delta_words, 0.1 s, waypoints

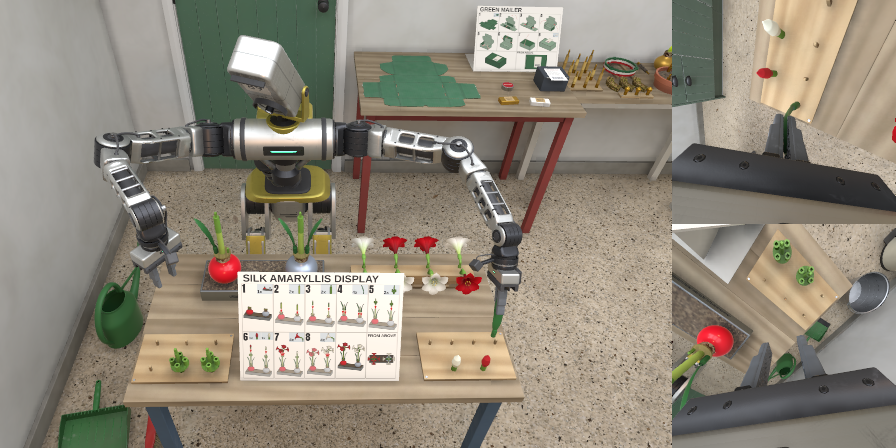R -397 996 859, 0 100 0, -57 0 -82, 36. L 474 1117 872, 1 88 -47, -2 47 88, 4. Base. Camera 1254, 2 68 73, 100 -3 0

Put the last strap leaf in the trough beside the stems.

R away 1 ccw 1 L left 100 up 30 away 20 cw 8 close 4 B500500500
